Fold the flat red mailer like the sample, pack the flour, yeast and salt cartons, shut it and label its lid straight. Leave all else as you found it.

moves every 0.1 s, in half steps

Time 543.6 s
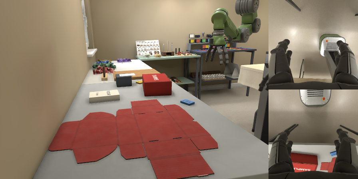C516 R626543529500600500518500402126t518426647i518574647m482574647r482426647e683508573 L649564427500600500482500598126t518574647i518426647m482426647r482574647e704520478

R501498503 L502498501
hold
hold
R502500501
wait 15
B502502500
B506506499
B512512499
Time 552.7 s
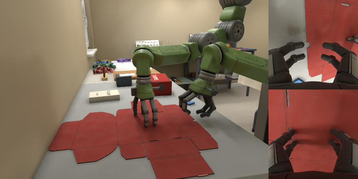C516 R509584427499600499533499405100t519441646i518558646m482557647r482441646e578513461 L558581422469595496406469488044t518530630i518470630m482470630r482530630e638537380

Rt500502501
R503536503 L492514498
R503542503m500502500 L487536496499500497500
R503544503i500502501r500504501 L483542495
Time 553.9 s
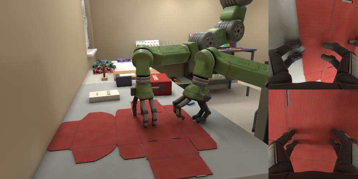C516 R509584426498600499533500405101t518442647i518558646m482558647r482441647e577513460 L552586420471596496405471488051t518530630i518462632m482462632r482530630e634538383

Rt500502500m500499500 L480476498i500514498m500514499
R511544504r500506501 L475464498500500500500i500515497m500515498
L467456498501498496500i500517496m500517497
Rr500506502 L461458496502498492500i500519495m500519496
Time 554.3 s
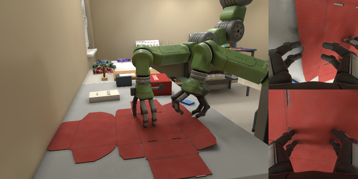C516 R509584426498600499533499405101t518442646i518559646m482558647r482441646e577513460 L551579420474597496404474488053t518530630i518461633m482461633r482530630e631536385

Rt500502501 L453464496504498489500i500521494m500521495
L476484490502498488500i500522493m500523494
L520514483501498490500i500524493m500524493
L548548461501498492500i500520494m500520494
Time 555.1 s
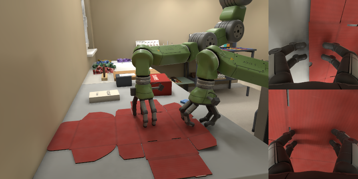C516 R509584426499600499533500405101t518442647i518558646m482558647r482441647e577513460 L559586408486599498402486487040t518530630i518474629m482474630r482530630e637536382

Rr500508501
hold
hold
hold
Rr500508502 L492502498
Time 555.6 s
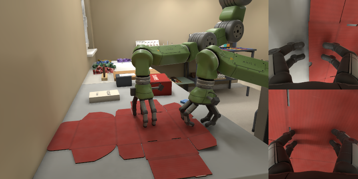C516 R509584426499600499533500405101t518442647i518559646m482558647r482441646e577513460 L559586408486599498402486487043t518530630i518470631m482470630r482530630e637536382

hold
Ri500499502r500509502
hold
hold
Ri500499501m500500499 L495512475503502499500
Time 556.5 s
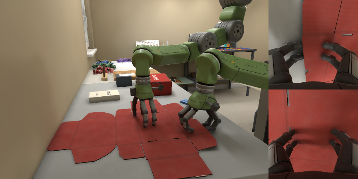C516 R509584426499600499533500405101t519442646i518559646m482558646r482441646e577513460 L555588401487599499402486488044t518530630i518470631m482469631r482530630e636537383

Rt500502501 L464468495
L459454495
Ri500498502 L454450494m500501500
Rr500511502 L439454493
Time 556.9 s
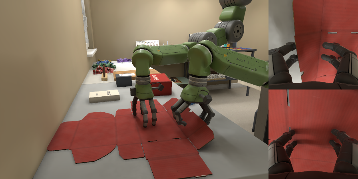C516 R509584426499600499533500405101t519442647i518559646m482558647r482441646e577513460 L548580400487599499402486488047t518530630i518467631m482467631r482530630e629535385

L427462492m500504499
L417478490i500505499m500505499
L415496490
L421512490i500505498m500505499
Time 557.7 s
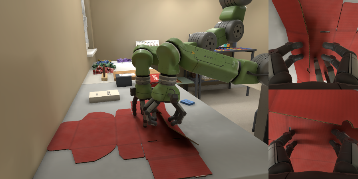C516 R509584426498600499533500405100t519442647i518559647m482558647r482442647e577513460 L523578398488599499401487488048t518530630i518466629m482465630r482530630e604531388

Rt499502501 L476540497t500496500i500504501m500506500r500497500
Rt499502500 L498514499t500494500i500504502m500505501r500492500
Ri500497501 L520486502m500506502r500490500
Rt500502500 L542474505t500496500m500504502r500495500
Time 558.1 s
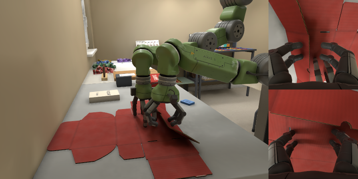C516 R509584426499600499533500406101t518442647i518559647m482558647r482442646e577513460 L524578398488599499401488488042t518525630i518467629m482466630r482524630e605531388

L558474508r500496500
L565490512499500504500t500498500i500500501e566516496
Ri500496502 L562504516499500504500t500499500e566518496
Rr500510502 L560512517499500504500e567514494
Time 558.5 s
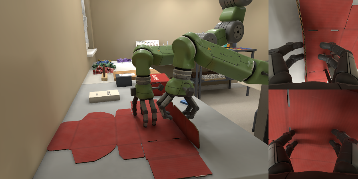C516 R509584426498600499533500406101t518442646i518559646m482558647r482443646e577513460 L536574400484599498402484488039t518523630i518468631m482468631r482521630e618534387

L553510517t500499500e559508492
Ri500495502 L532508510
Rt500501501 Lt500499500
Lt500499500
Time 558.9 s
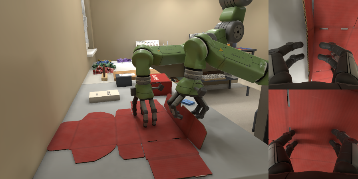C516 R509584426499600499533500406101t518442647i518559646m482558647r482442646e577513460 L544575402483599498402483488038t518522630i518468631m482468631r482520630e626535386

Lt500499500
Rm500501499 L496502499502500501500t500499500
hold
Lt500504500i500501500m500501500
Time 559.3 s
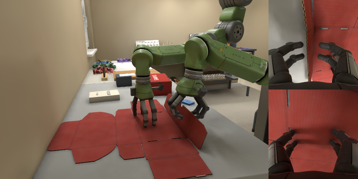C516 R509584426499600499533500406101t518442647i518558646m482558646r482442646e577513460 L544575402483598499402483488037t518521630i518468631m482468631r482520630e626535385

Lt500500499i500507498m500507498r500494498
Ri500495502m500500501r500510503 Lt500502500i500502500m500502500r500499500
Rt501502500 Lt500498500i500506500m500506500r500501500
R509540505t501500500i500497502m500501501r500508503 L496504499i500504501m500504501r500500501
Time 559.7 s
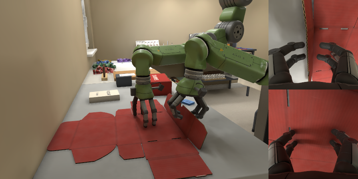C516 R509584426499600499533500406101t518442647i518558647m482559647r482442647e577513460 L544575402483598499402483488035t518522630i518471630m482472630r482518630e626535385

R509522505t501499500 L500506500498500508500t500498500m500505500r500496500
R507496504i500498502m500501500r500507503 L504506501498500514500t500498500i500505500m500505500r500496500
R508460507t499498500i500498501r500506502 L504502501498500512500t500498500i500505500m500505500r500495500
R512424510498502499500t499503500i500499500m500498500r500503500 Lt500498500i500505500m500505500r500496500
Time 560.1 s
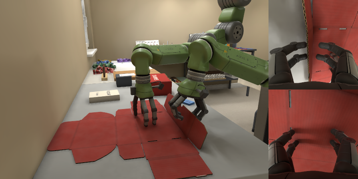C516 R509581427500600500533500406100t519441647i518557648m482560647r482447649e579513461 L544576402477597498404476488026t518520630i518477630m482478630r482515630e631536384

R520416523488508498500t499509500i500495499m500493500r500502498 Lt500498500i500505500m500505500r500496500
R530432537478514495500t500512500i500493499m500489500r500504498 Lt500497500i500505500m500505500r500495500
R537446548473518492500t500510500i500492499m500489500r500506498e537496548 Lt500497500i500505500m500505500r500496500
R541452549473520492500t500507500i500491498m500489498r500509496e544496547 Lt500496500i500505500m500505500r500496500e498500499
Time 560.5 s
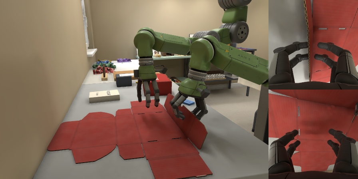C516 R515566433502599487525487404083t518452647i518550647m482550647r482452647e585511468 L545576402476597498404476488018t518517630i518483631m482483631r482510630e631536384

R547460549473520492500t500505499i500489494m500489493r500510492 Lt500496500i500505500m500505500r500495500
R554470547474518490500t500505497i500490492m500493496r500505496 Lt500496500i500505500m500499500
R566478544476512484500t500506494m500495494r500504495 Lt500496500i500505500m500498500r500496500
R578490544479508479500t500502497i500497498m500496497r500504497e550510528 Lt500496500i500500499m500498500
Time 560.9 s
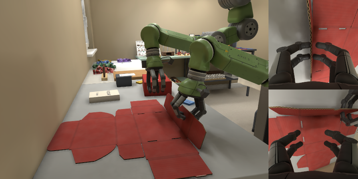C516 R526559442506595468511468406063t518459644i518538640m482539642r482461641e597512477 L544576402476597497404476488008t518512631i518488631m482485631r482505630e631536384

R588502541483504476500t500507502i500488496m500486494r500514495e553512525 Lt500496500i500499500
R592512535484502476500t500502496i500500499m500500499r500500499e553514519 Lt500496500r500501500
R591520531483502474500t500506498i500494498m500495499r500505499e552512514 L500504500t500496500r500501500
R583528529484502476500t500498496i500507501m500507501r500493501e545510510 L500508500t500496500
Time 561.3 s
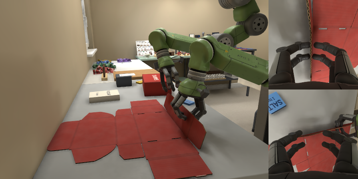C516 R544561449519588456502455411053t518464641i518533638m482533638r482467638e609515481 L544576402476597497404476488005t518507631i518486631m482484631r482505631e631536384

R555544519490500484500t500498498i500505501 L500510500t500498498i500506497m500506497r500494497
R520556509 L500510500t500495495i500513493m500513494r500487493
R477534499 L498508499t500491492i500519488m500519489r500481487
R443504494501500504500t500502497i500498496m500498496r500502496 L498508499t500490493i500520487m500518489r500480486
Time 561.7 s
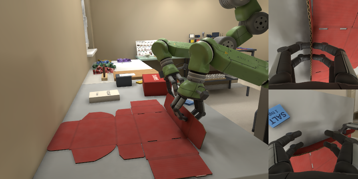C516 R550570451525584452499451413060t518462639i518538639m482538638r482463639e611518482 L544577402475597497404475488000t518504628i518489629m482489629r482504629e631537384

R426490483500500513500t500506492i500495493m500495493r500504493
R426494468500500521500r500505493
R435510452507498525500i500496495m500495495r500499500
R445526441515498526500i500497498m500497498r500499503
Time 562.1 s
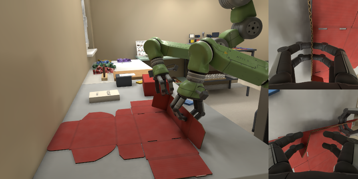C516 R534569445515588454506453412048t518468631i518532632m482532631r482465633e601520480 L544577402475597497404475488000t518504628i518489629m482489629r482504629e631537384

R469534433523498520500r500499503
R492530432525500512500t500501500
R516522444521500507500t500503504i500494498m500494498r500509497
R529514461515500505500
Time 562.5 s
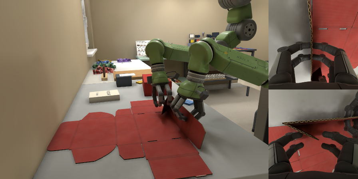C516 R530576433507595470511469406046t518467632i518529631m482529630r482466635e599522475 L544577402475597498404475488000t518503628i518489629m482489629r482504629e631537384

R524508483t500503500i500494498m500494498r500509495
Rt500504497i500496499m500496499r500506496
Rt500501496i500505501m500505502r500498498
Rt500500497
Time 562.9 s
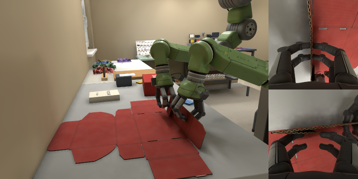C516 R533577431506596473511472405038t518471631i518524629m482524629r482474630e601523474 L544577402475597498404475488000t518503628i518489629m482489629r482504629e631537384

hold
R497498503
R486494512
R472490521
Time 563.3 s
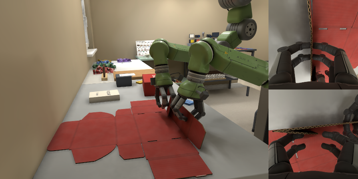C516 R532576432506596473511472405044t518470630i518530630m482530631r482470630e600523474 L544577402475597498404475488000t518503628i518489629m482489629r482504629e631537384

R462486528 Lt500492495r500480485
R457484530 Lt500495498i500512494m500510495r500488493
R454488534502500501500t500500501 L500506500t500499500i500502500m500501500r500498500
R451494535503500503500 Lt500501500i500499500m500499500r500501500
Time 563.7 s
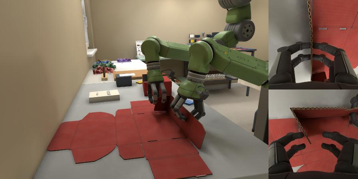C516 R523573438506596473511472405044t518470630i518530630m482530631r482470630e593520475 L544577402475597498404475488000t518504628i518489629m482489629r482504629e631537384

R451500535 L498504499t500502500i500498500m500498500
R453504535503502503500 L498502499t500503500i500498500m500498500r500503500
R453506535505502504500 L500498500t500503500i500498500m500498500r500503500
R454508534505500504500e463484503 L502480501t500510502i500492501m500491501r500513501
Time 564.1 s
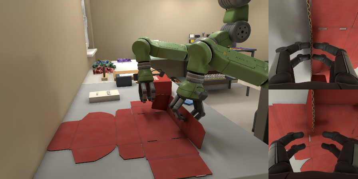C516 R513574446505597475511475404044t518470631i518530630m482530631r482470630e586518475 L543578402476597497404476488004t518506628i518486630m482486629r482506629e630537385

R452508531503500503500 L504448499t500515502i500484500m500485501r500517501
R453510529503500503500 L506418500t500520501i500482501m500482503r500521501
R452514527503500503500 L506404500t500519503i500482508m500481510r500520504
R450516524 L492412499501496498500t500517509i500486514m500483516r500516509
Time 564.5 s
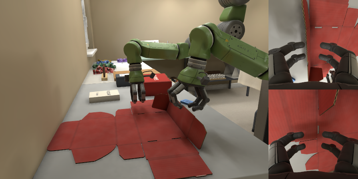C516 R502577452504597477512477403044t518470631i518530630m482530631r482470630e577515476 L544563402475597498404475488042t518527631i518469632m482468633r482526631e628532385

R449520522 L466446494502484492500t500513511i500492510m500489512r500512509
R452522518 L445478489504472487500i500496504m500497504r500508507
R455520515 L433496487507468485500t500504503i500500499m500502497
R463518511 L429502486507468485500t500504502i500500499
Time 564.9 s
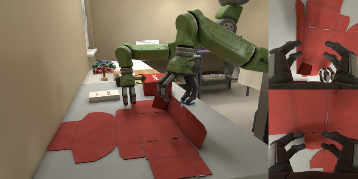C516 R492582456504597477512477403044t518470631i518530630m482530631r482470630e566512477 L534556401484599497405484472064t518540642i518460642m482459643r482540641e613525388

R472512508 L430504484506468487500t500501500m500501498
R484508505 L431506484506466487500t500499499
L435510486506466487500t500498499e418474501
L437522486506468489500e423480499
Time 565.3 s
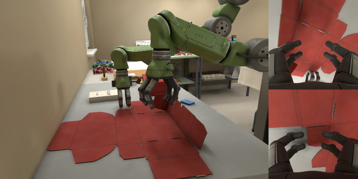C516 R487584458503597477512477403044t518470631i518530630m482530631r482470630e562510477 L519558398496600499414496449064t518540641i518460641m482460641r482540641e595518389

Re498494499 L435538486504470493500e430488497
Re496486499 L437556486501474496500e440498498
L444576486500476500500
L455584490499480502500
